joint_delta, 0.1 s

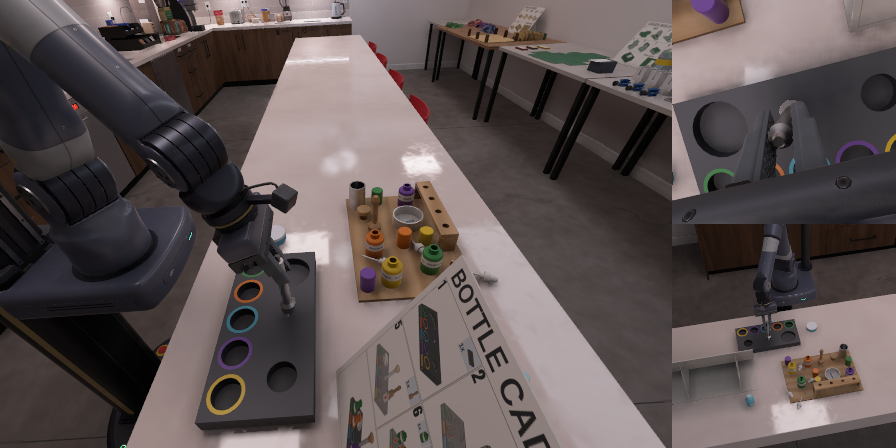R joints 28 21 107 17 36 -42, 445 -163 149, 34 1 -94, 3 -100 0, 15. Torso joints 565. Base. Camera 527 -490 508, 2 77 -63, 100 -6 -4

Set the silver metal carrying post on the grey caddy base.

R505498506504497492485 B500500500
